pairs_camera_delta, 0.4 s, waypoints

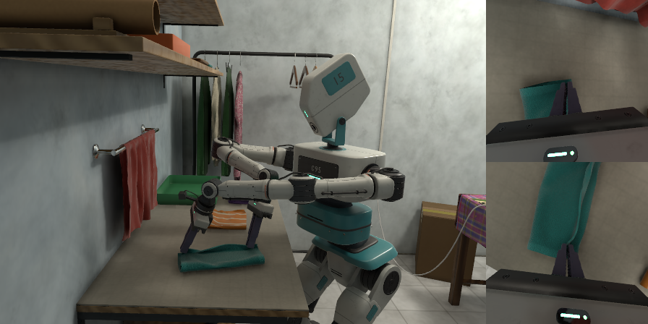R 27 307 1427, -26 97 3, -36 -13 92, 5. L -211 309 1371, -42 85 32, -17 -42 89, 5. Base. Camera 1349, 3 -98 -20

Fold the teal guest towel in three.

R: position x=+0 y=+1 z=+2 rotation rx=-0.3 ry=+0.1 rz=-0.4 grip=+1 | L: position x=+0 y=+2 z=+1 grip=+2 | base forward=+0 left=+0 turn_left=+0.0
